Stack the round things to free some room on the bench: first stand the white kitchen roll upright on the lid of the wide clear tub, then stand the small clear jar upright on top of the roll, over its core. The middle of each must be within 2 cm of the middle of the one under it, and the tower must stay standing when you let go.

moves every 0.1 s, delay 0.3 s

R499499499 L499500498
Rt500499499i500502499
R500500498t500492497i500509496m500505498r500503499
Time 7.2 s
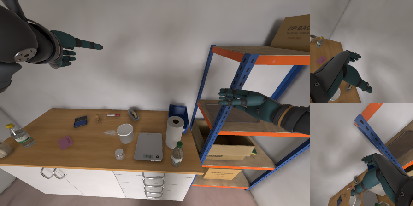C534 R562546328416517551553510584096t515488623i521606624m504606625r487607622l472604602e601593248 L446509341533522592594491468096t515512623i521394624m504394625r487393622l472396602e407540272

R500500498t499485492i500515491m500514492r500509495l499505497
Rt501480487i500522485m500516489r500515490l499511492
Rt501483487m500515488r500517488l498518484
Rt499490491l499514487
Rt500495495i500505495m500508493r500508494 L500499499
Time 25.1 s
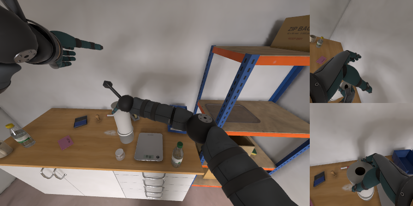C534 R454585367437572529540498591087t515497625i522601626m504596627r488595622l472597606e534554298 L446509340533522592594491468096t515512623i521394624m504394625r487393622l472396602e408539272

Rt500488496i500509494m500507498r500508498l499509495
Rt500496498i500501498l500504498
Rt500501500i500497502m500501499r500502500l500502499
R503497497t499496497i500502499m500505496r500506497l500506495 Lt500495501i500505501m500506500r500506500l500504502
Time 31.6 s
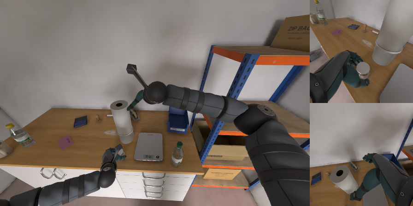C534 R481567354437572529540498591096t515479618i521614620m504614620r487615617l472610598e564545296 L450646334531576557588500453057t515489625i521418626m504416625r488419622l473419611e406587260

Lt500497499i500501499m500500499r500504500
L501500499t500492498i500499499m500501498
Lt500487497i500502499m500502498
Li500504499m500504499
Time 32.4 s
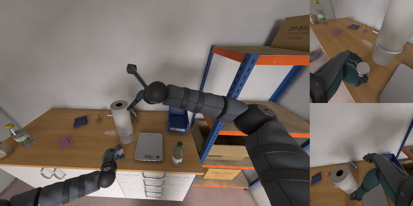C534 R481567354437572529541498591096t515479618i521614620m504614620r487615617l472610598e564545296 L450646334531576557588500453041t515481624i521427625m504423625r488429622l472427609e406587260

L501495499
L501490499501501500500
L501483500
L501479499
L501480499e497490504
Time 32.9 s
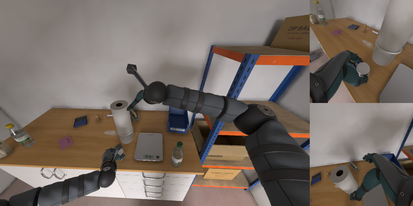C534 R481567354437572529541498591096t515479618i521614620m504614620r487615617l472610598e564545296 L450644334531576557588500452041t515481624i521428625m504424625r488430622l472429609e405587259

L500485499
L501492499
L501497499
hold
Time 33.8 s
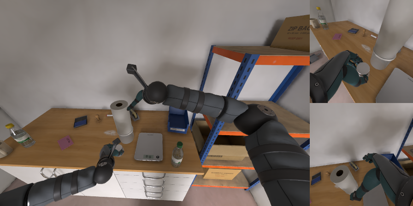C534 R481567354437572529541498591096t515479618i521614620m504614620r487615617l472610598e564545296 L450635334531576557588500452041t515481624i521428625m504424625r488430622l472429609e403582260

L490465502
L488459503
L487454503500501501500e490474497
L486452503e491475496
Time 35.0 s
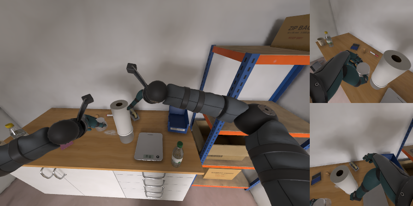C534 R481566354437572529541498591096t515479618i521614620m504614620r487615617l472610598e564545296 L435583340531576556587501451041t515481624i521428625m504424625r488430622l472429609e394559255

L519475530500501501500e523487533
L525488531
L526499528
L525505523
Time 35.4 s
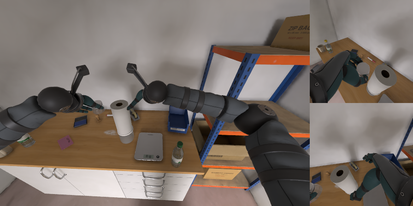C534 R481566354437572529541498591096t515479618i521614620m504614620r487615617l472610598e564545296 L437565350531577556586501450041t515481624i521428625m504424625r488430622l472429609e402553267

L521506518
L517505514
L513504510
L509503506
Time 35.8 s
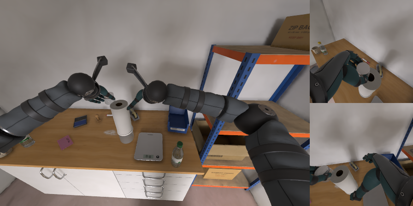C534 R481566354437572529541498591096t515479618i521614620m504614620r487615617l472610598e564544296 L448565362531577555586501449041t515481624i521428625m504424625r488430622l472429609e411552277

L505501503
hold
L501500498500501500500
hold
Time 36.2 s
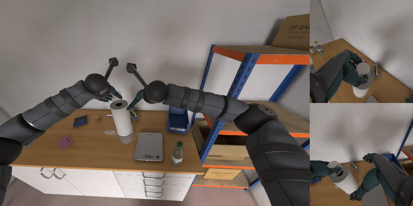C534 R481566354437572529541498591096t515479618i521614620m504614620r487615617l472610598e564544296 L452567366531577556586502449041t515481624i521428625m504424625r488430622l472429609e415552280

hold
L500504498t499486497i499505499m501507498
L500508498500501501500
L500509498
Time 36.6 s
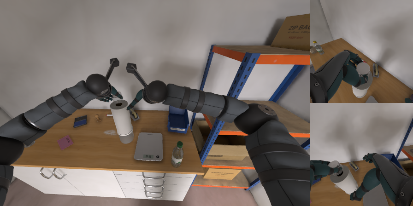C534 R481566354437572529540498591096t515479618i521614620m504614620r487615617l472610598e564544296 L452567367532577555586502449041t515481624i521428625m504424625r488430622l472429609e415553280

L500508498
L500506498t500486498r500502499
L500504498t500490499i500504500m500506499
L501503499t500497500i500501500m500502500r500501500
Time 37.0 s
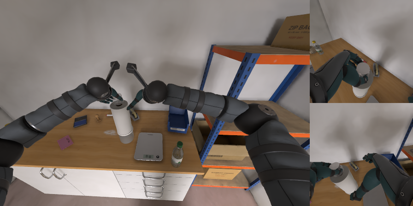C534 R481566354437572529541498591096t515479618i521614620m504614620r487615617l472610598e564544296 L452570366532577555585502448041t515481624i521428625m504424625r488430622l472429609e414555280

Lt500501500i500499500m500499500r500499500l500499500
Li500499500m500498500r500498500l500498500
Lt500501500i500498500m500498500r500497500l500497500
Lt500502500i500497500m500498500r500496500l500497500
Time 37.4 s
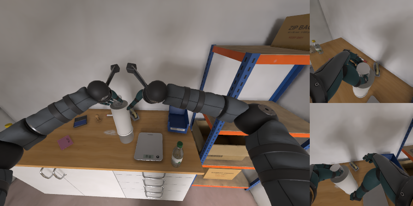C534 R481566354437572529541498591096t515479618i521614620m504614620r487615617l472610598e564544296 L452572366531577555585502448042t515483624i521428625m504424626r488431621l472429609e414555280

Lt500506500i500493500m500495500r500492500l500493500
Lt500509500i500490500m500492500r500487500l500486500
Lt500507500m500494500r500489500
Lr500493500
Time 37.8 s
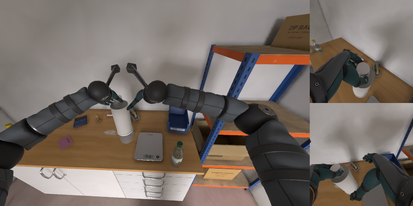C534 R481566354437572529541498591096t515479618i521614620m504614620r487615617l472610598e564544296 L452572366531577555585502448049t515485624i521423625m504420626r487426621l472425609e414555280

L500499498t500501500
L499496495t500505500i500494500m500495500r500494500l500495499
L497493492t500509500i500490500m500491500r500491500l500492498
L495489488t500508500
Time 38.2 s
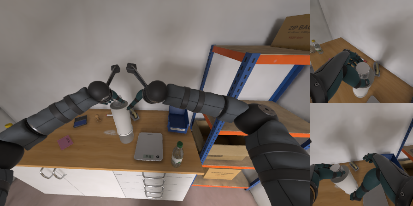C534 R481566354437572529540498591096t515479618i521614620m504614620r487615617l472610598e564544296 L452572366531577555585502448062t515492624i521416625m504415626r487415622l472412609e414555279

L492487484r500495500
L490485479e488491489
L487483475
L484482470
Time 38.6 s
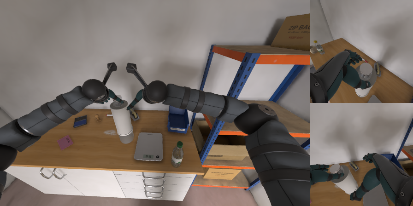C534 R481566354437572529540498591096t515479618i521614620m504614620r487615617l472610598e564544296 L450568362531577555585502448079t515500625i521406625m504406626r487406622l472404607e411554277

L483484467
L484486469
L487489474
L491492480
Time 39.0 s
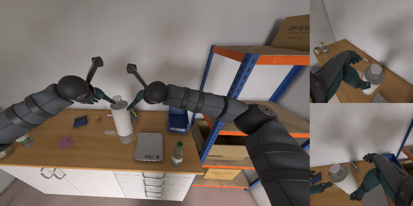C534 R481566354437572529540498591096t515479618i521614620m504614620r487615617l472610598e564545296 L442562350531577555585502448080t515501624i521406625m504406626r487405622l472404607e402551268

L494494486
L497497492
hold
hold
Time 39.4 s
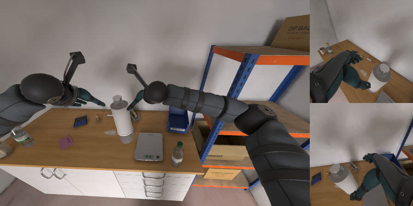C534 R481566354437572529540498591096t515479618i521614620m504614620r487615617l472610598e564545296 L437558341531577555585502448080t515501624i521406625m504406625r487405622l472404607e398551262

hold
hold
hold
hold
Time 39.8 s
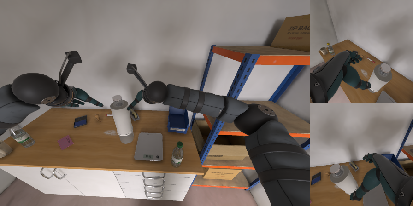C534 R481567354437572529541498591096t515479618i521614620m504614620r487615617l472610598e564545296 L437558340532577555585502448080t515501624i521406625m504406625r487405622l472404607e397551261

hold
L502499499
hold
hold
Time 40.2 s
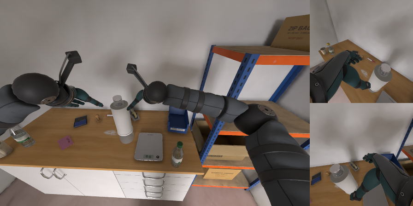C534 R481566354437572529541498591096t515479618i521614620m504614620r487615617l472610598e564545296 L437558340532577555585502448080t515501624i521406625m504406625r487405622l472404607e397551261

done
